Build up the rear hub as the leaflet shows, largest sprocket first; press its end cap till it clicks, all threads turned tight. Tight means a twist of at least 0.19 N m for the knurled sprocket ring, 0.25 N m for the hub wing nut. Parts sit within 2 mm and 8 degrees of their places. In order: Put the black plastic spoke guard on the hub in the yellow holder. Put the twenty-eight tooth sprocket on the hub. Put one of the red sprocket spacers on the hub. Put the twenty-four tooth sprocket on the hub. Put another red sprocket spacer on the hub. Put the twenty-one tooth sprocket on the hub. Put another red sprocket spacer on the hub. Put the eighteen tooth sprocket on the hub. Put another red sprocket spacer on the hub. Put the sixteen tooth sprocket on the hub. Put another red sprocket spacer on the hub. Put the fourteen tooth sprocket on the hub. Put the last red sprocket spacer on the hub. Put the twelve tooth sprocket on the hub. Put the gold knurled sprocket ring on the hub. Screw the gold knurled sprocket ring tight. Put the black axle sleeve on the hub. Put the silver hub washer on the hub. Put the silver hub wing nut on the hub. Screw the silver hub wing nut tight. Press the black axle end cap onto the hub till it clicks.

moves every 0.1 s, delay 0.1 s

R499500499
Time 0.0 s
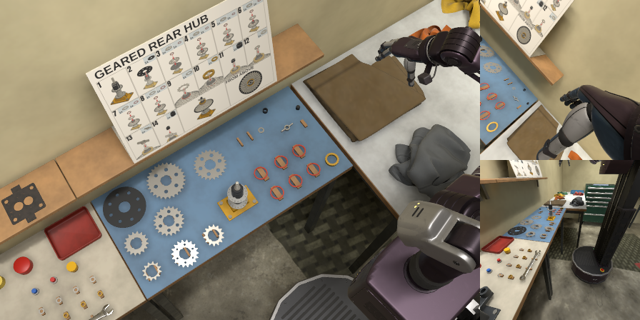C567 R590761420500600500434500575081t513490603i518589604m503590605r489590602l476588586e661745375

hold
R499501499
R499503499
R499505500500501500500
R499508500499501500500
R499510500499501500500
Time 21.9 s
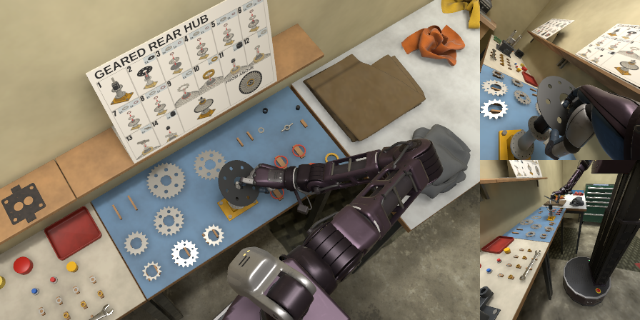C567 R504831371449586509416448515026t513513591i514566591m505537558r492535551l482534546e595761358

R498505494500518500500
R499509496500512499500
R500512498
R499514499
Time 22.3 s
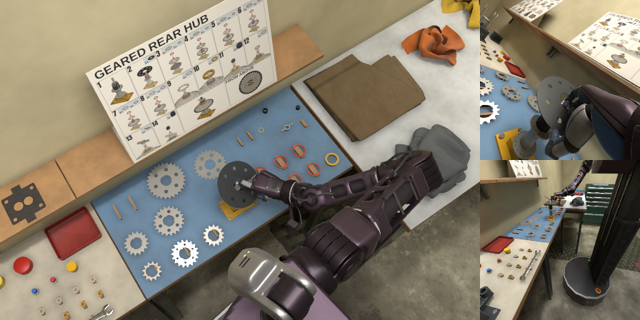C567 R504833369452585519422448535026t513513591i513566591m505537558r492535551l482534546e596767355

R499513500
R499510499
R499507499
R499505499
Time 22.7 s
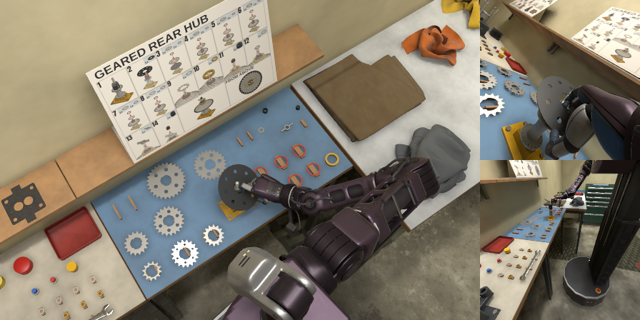C567 R504839369452586519422448536026t513513591i514566591m505537558r492535551l482534546e595772353

R499505500i500499500
R499505501t500501500
Rt500499500i500501501
Rt499497501i500503501
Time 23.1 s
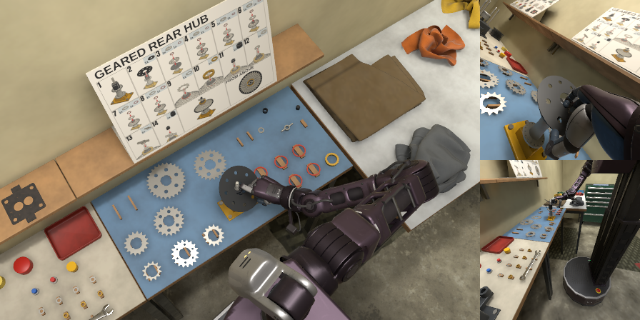C567 R504840369452585520422448535026t513513591i514567590m505537558r492535551l482534546e595773352

Rt499497501
hold
Rt500499500i499502501
Ri499503501
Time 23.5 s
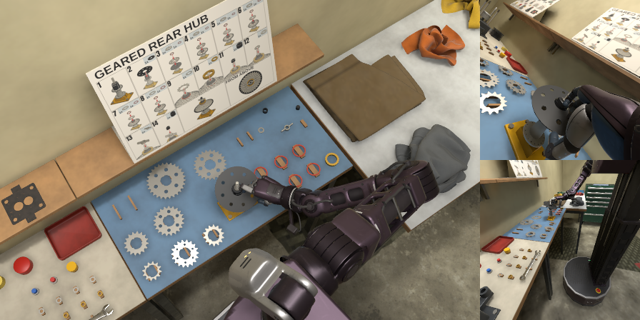C567 R505840369451585520422448535030t512510592i514568590m505537558r492535551l482534546e595773352

Ri499503502
R499503501
hold
R499503501i499503502
R499502501i499503502
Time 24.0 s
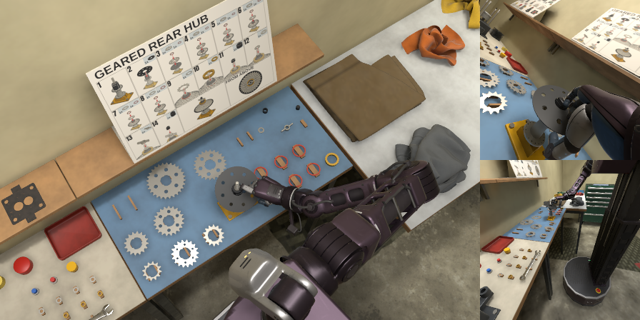C567 R505840368451585520422448535031t512509592i514569591m505537558r492535551l482534546e595773352

R499497501499500496500
R498491501498500493500
R499486501497500492500i499502501
R500484500497500493500i499500500
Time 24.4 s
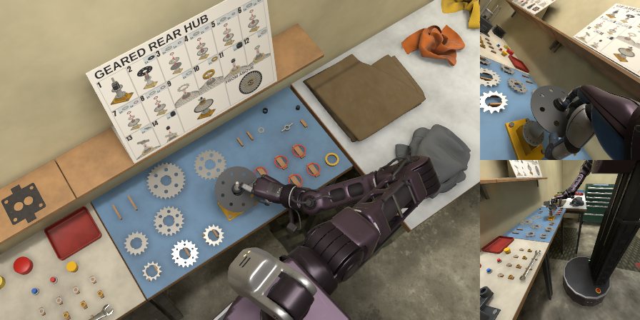C567 R505838369457588518419453536032t512509592i513570592m505537558r492535551l482534546e595770354

R500481499497500492500i500501500
R501479498497501491500i500500499
R502477497496501490500
R503478498496500490500i500499499m500500502r500500502l500500501
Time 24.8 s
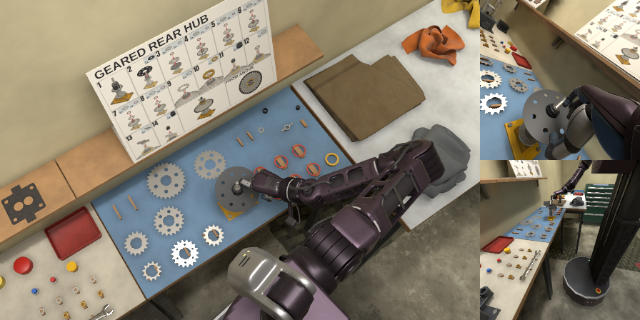C567 R506830368467593514415464539032t512509591i512571592m505537558r492535551l482534546e595760358

R502486498497500493500m500500503r500499502l500499502
R500495499499500497500m500500503r500499503l500499502
R499499499m500500503l500499502
hold
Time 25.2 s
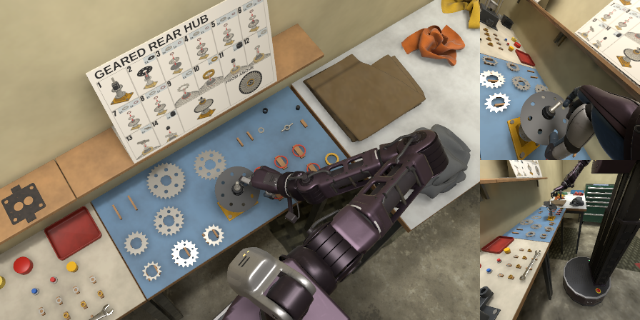C567 R508825368475596511412473540031t512509591i513570591m505537561r492534554l482533548e595753360

Rr500500501l500500501
Rt501498503i500502505m500500504
Rt501494509i502508511m499504519
Rt503487512i504514512m499524537
Rt499485508i505514507m500544536
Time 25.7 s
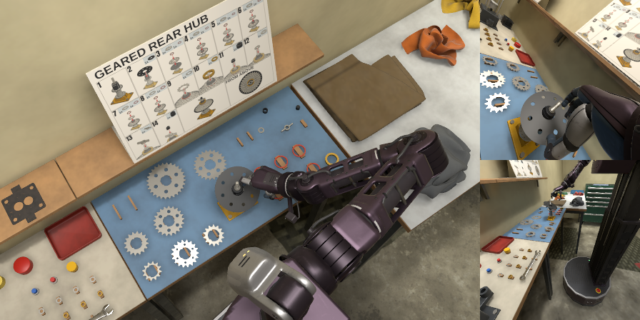C567 R508825368475596511412472540039t513505598i513577600m505537575r492534555l482533550e595753360

Rt500488503i505506503m501544522
Rt499494500i504501501m501531506
Rt499496500i502502500m501515500
hold
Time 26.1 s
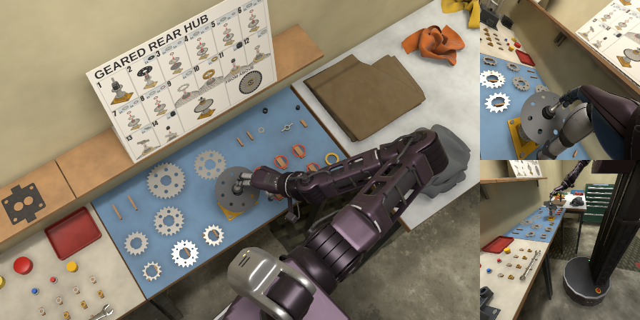C567 R508825368475596511412472540081t513491604i519587605m505586606r492534555l482533550e595753360

hold
R492497502501502498500t500504501i500495501m500495500
R484494504502505496500t500512501i500488501m500488500
R477494506502506495500t500516501i500487500m500488500
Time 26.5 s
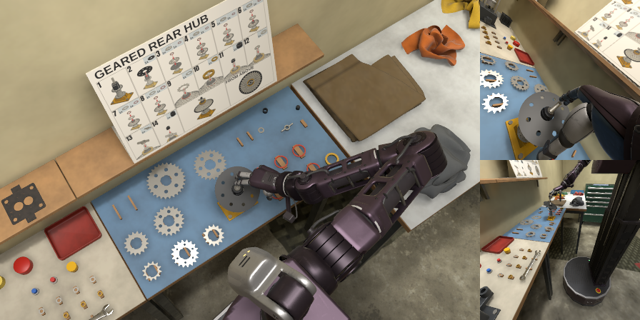C567 R506824368477596513413474541081t513492604i520585605m505586605r492534555l482533550e595754360

R474497506502507494500t500513500i500489500m500488500
R479503504502507493500t500505500i501500500m500497500
R487509501502507493500t500510500i500494500m500492500
R495513500501505496500t500504500i500496500m500495500
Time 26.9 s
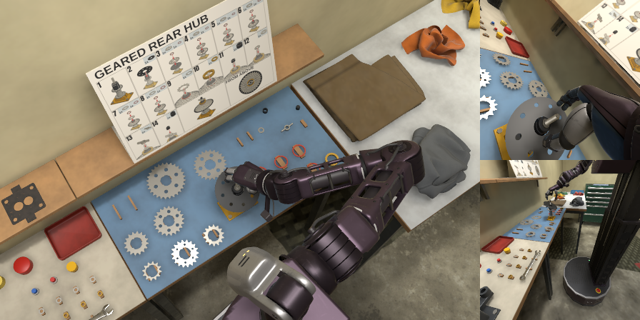C567 R497824371487598517415480549056t513506605i520575606m505574605r492534555l482533550e589768361

R498514500
R500512499t500507499i500497500m500496499
R499509499t500499500i500499500m500499500
R499507499i500499500
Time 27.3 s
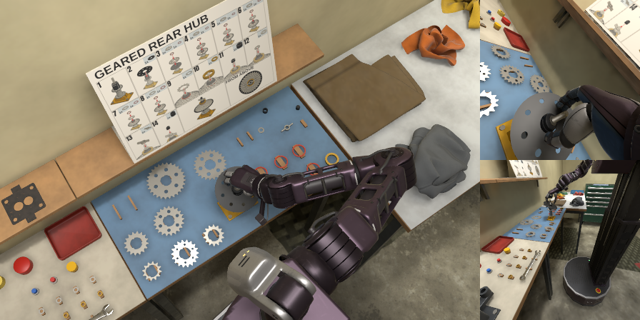C567 R497830371490598518416482552042t513513604i520569605m505568605r492534555l482533550e586774361

R499506499
R499505499m500501500
R499504500
R499502501
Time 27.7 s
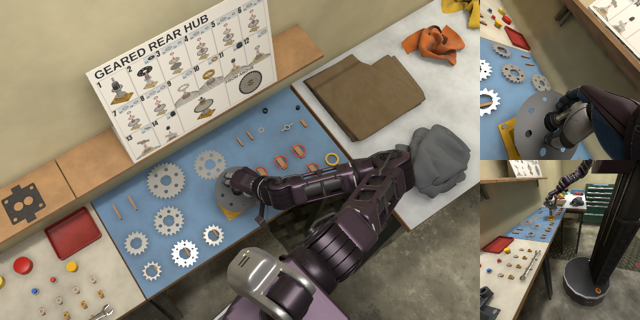C567 R497832371490598518416482552046t512510605i520569605m505569605r492534555l482533550e586776360

R498501502
R497500503
R497500503
R497499502
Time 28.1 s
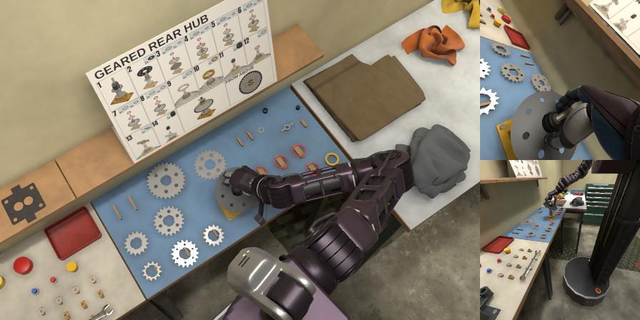C567 R496833372490598518416482552047t512510605i520569605m505569605r492534555l482533550e585776360

R498499502
R498500502
R498500502500500499500
R499500501495500497500
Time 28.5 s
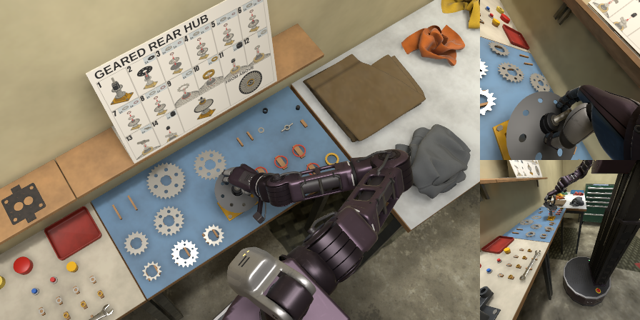C567 R496833373490598518416482552047t512510605i520569605m505569605r492534555l482533550e585776360

R499500500491500494500
R499501499488500493500
R499502499488500493500
R500503499492500496500
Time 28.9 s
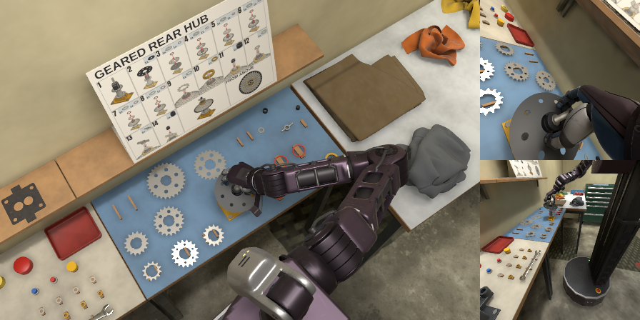C567 R496833373497600505415495553047t513510605i520569605m505569605r492534555l482533550e583775363

R500504499
R500504499
R499503499
R499503499
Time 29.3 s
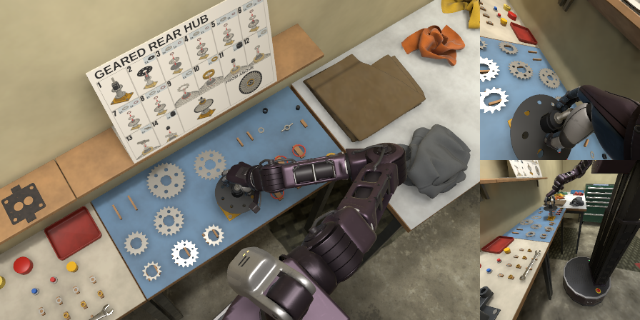C567 R496835373500600500415500553047t512510605i520569605m505569605r492534555l482533550e582775364

hold
R499499499
R499496499
hold
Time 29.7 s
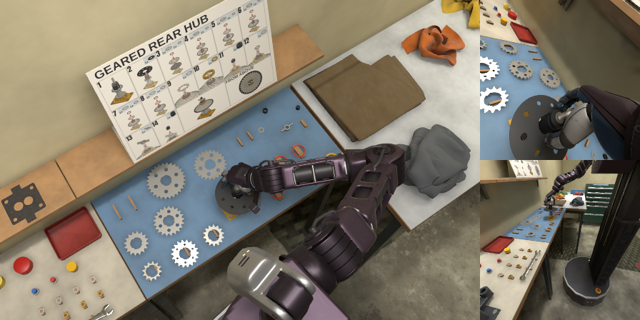C567 R496835373500600500415500553047t512510605i520569605m505569605r492534555l482533550e581775363

hold
hold
R500489500
R500479499
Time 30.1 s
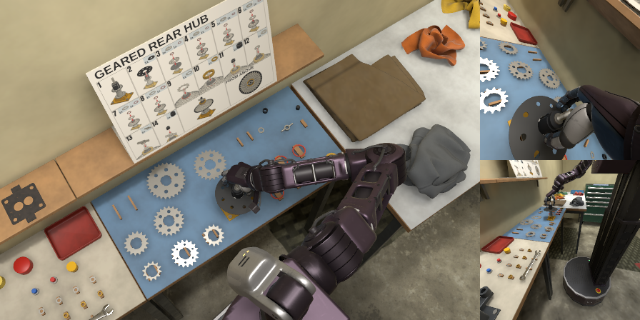C567 R496834373500600500415500553047t512510605i520569605m505569605r492534555l482533550e582775363

R499474499
R499474499e501484506
R499474500
R499476499
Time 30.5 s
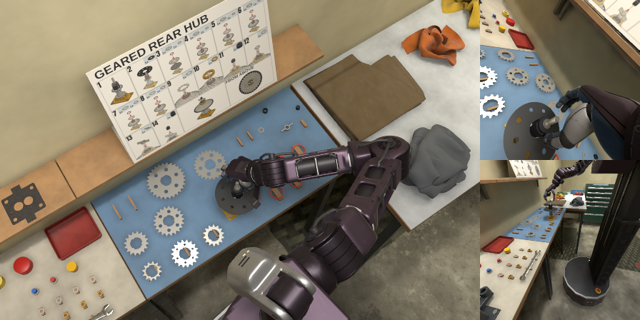C567 R496824373500600500415500553047t512510605i520569605m505569605r492534555l482533550e582770365

R499485499
R500494499
hold
R499500499
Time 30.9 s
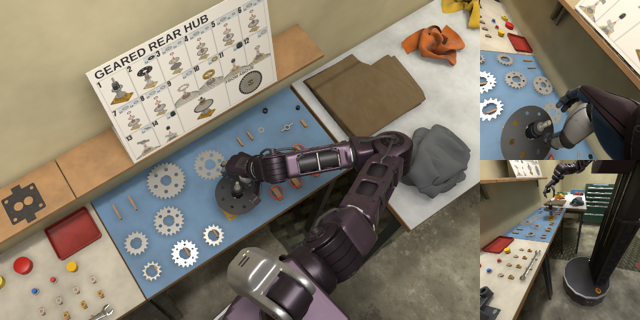C567 R496818373500600500415500553047t512510605i520569605m505569605r492534555l482533550e583767366

hold
Rt500498500i499503500m499496499
Rt500492501i497510501m499485491
Rt500485500i495515500m499473477
Rt500483498i495515498m500473467
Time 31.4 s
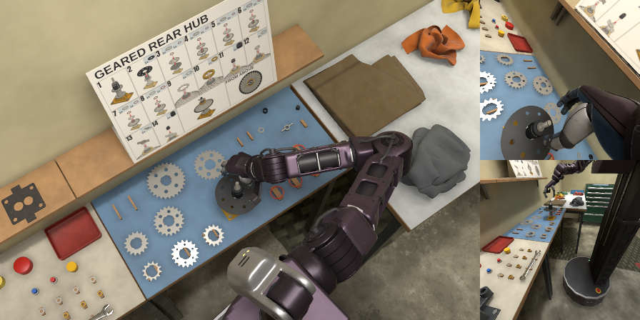C567 R496818373500600500415500553050t512505605i518576606m505558599r492534555l482533550e583767366

Rt500488498i496510498m501484469
hold
hold
Rm500500497
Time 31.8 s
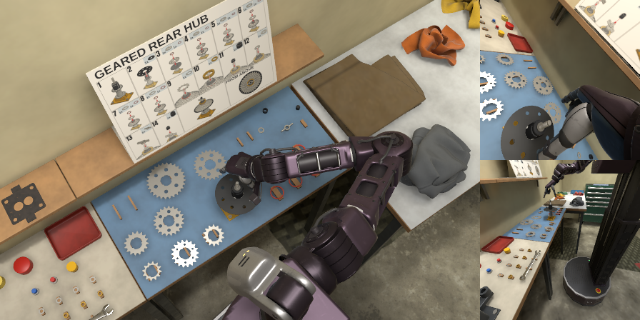C567 R496818373500600500415500553060t512490603i513588604m505537565r492534555l482533550e583767366

hold
R496502498500502499500t500508500i499493499
R489506496500505500500t500511497i499488494
R480514494500508500500t500512493i500487490
R472524492500511500500t500513487i500490487
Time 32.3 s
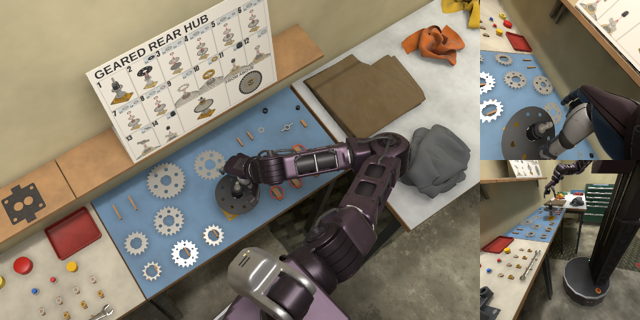C567 R494820372500600500417500556048t512497603i512579604m505537563r492534555l482533550e581770367

R465530493501512500500t501511497i501495500m500500499
R460533494501513499500t500501498i500499498
R458532497501513499500t500502498i500499499
R457530500500513500500t500509498i501489495m500500499r500500499l500500499
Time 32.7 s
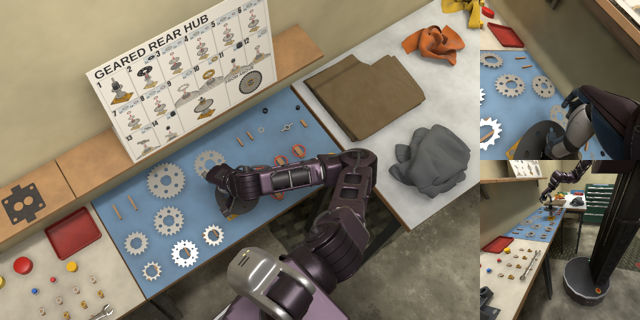C567 R481831370500600500428500569031t513509596i513570596m505537562r492534555l482533550e565788365

R457528505500513501500t500499498i500500497m500500501r500500501l500500501
R457527509501512500500t500499499i500501500m500500501r500500501l500500501
R458527513501510500500t499496497i499505499e454512490
R460526518t500499497
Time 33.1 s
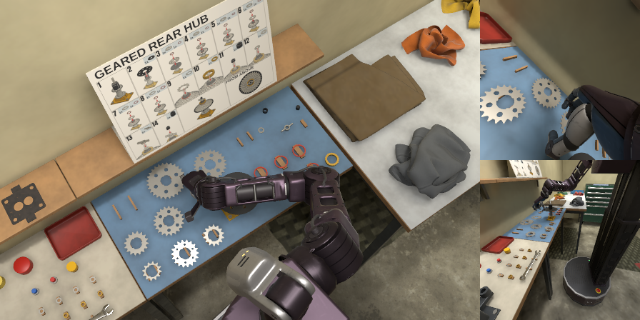C567 R463843372500600499441501581028t513511593i513567592m505537562r492534556l482533550e545800359

R466525521i500501499
R476523519
R485519514
R492514509
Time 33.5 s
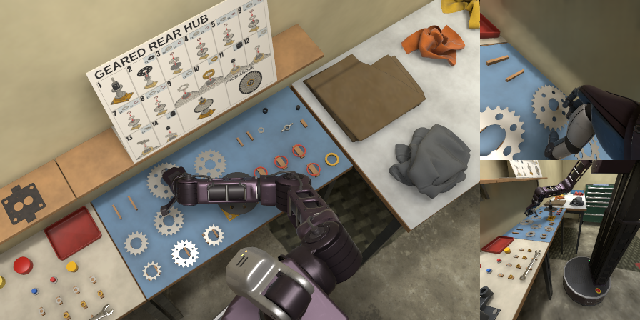C567 R449854380501600499445501584030t513510591i513569591m505537563r492534556l482533550e529801356

R496510504
hold
hold
hold
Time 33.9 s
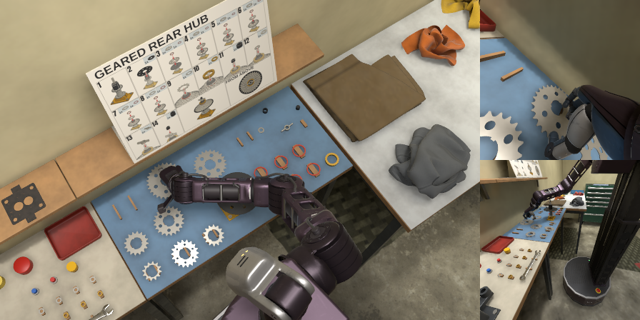C567 R447859383500600500445500584030t513510591i513569591m505537563r492534556l482533550e526801355

R500507499
R499513499
R500516499
R500514500
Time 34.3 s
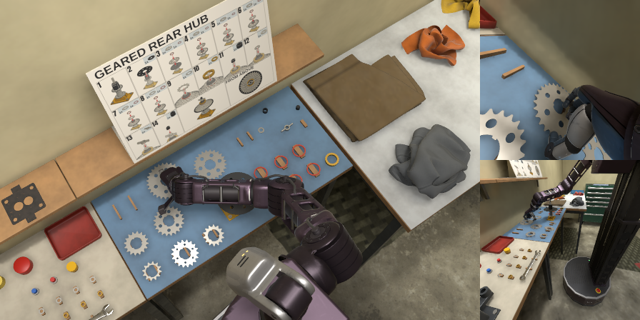C567 R447861382500600500445500584030t513510591i513569591m505537563r492534556l482533550e526802354

R500510499
R500505499
R500502499
hold
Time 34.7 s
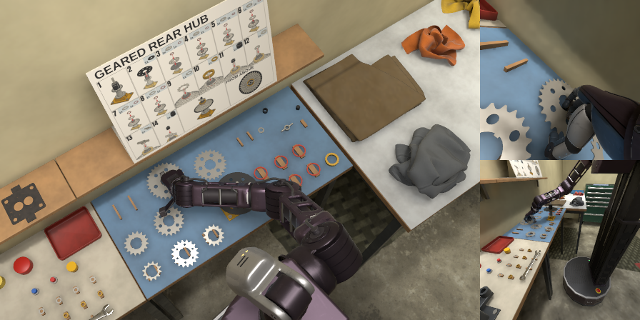C567 R447866383500600500445500584030t513510591i513569591m505537563r492534556l482533550e524803352

hold
Rt500504500i501494500
Rt501508500i501496500
Rt500505499i500496499m500500499r500500499l500500499
Rt500507499i500495499m500500497r500500497l500500498
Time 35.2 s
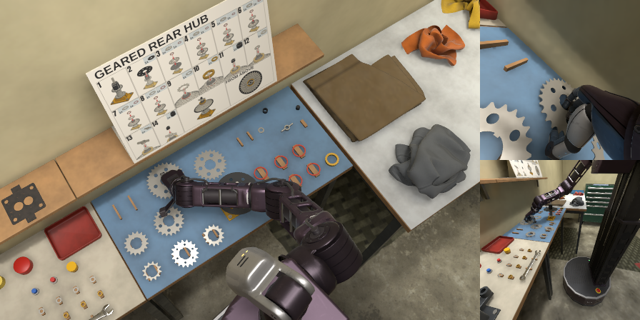C567 R447866383500600500445500584025t513513591i514565591m505537563r492534556l482533550e524803352

Rt500509498i501489497l501500498
Rm500500497r500500497l501500498
Rt502511497i502488496m500500497l501500498
Rt502512497r500500498
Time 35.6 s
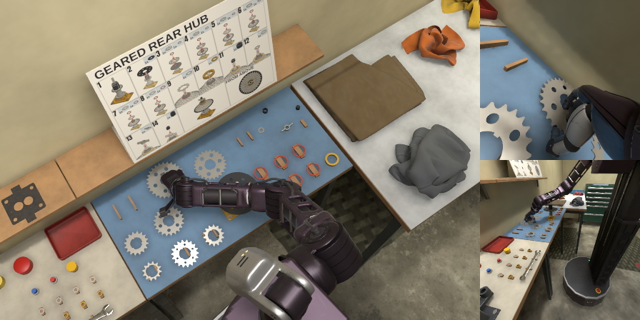C567 R447866383500600500445500584022t513516590i514563591m505537559r492534553l483533548e524803352

Rm500500497r500500498l500500498
Rt501512497i501490497r500500498l500500498
hold
Rt501506499i501495500m500500498r499500498l500500498
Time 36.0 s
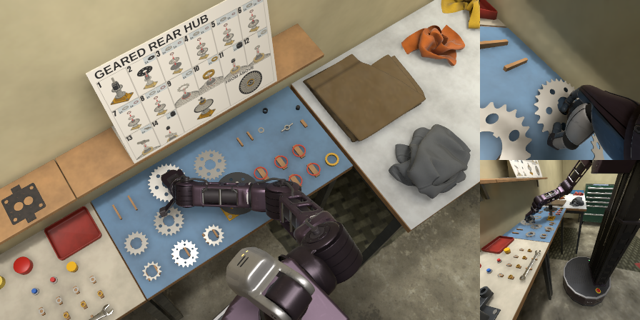C567 R447866383500600500445500584007t514525588i515553588m505537556r492533550l482533546e524803352

Rt500502500i500498501
Rt499493503i499506503m500500502r500500501l500500501
Rt498485504i498515504m500499506r500501504l500500505
Rt498481503i498518503m500499507r500500504
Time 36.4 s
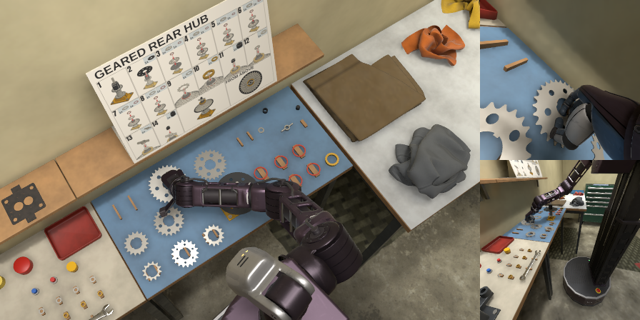C567 R447866383500600500445500584003t514529588i515551589m505537555r492533549l482533544e524803352

Rt498487501i498512501m500500505r500500503l500500503
Rt498491500i498508500r500500502
Ri499505499r500500502l500500501
Rt501497500
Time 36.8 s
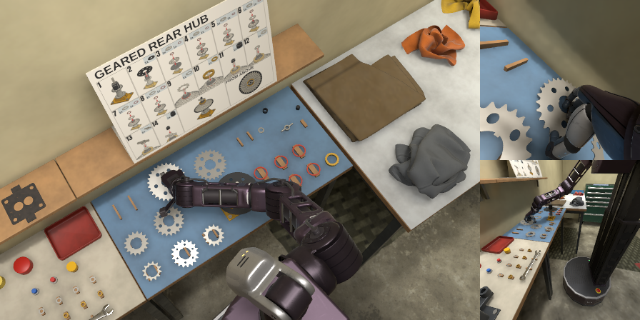C567 R447866383500600500445500584029t512511591i513568592m505536562r492533553l482533549e524803352

R499496499t501500500i500499500
R499489499r500500501
R499484499t501501499
R500482499
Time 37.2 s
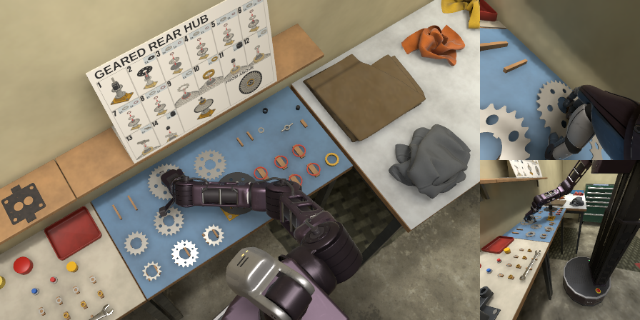C567 R447864383500600500445500584032t512509591i513570591m505536562r492533555l482533550e525803353

R500485498t500501500
hold
R499497499
hold
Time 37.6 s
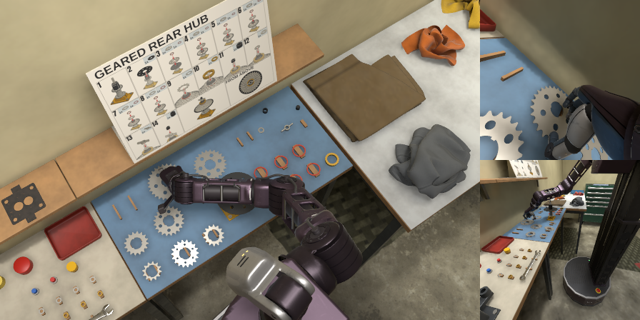C567 R447859383500600500445500584030t513510591i513569591m505536562r492533555l482533550e526802354

hold
R500503497500505500500e496500498
R499507496500510500500
R498508495501511500500
